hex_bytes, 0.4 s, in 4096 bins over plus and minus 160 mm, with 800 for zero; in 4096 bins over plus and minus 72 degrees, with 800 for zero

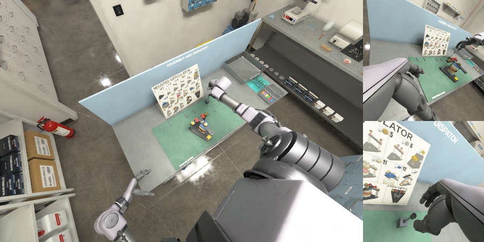R 233 777 605, 0 100 -1, -6 1 100, 40, tips 15 19 125, 23 74 125, 5 75 125, -11 40 66, -27 37 59. L -165 718 -37, 82 55 16, 32 -21 -92, 96, tips 15 12 123, 26 -105 124, 5 -106 125, -16 -106 122, -40 -102 103. Base. Head -48 66. Camera 962, 0 91 41, 100 0 0

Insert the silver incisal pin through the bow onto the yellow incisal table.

7F78138F6800800800955800800800800800800800800800800800800800800800800800800800800800000800800800800800800800800800800800800800800800800800800800800
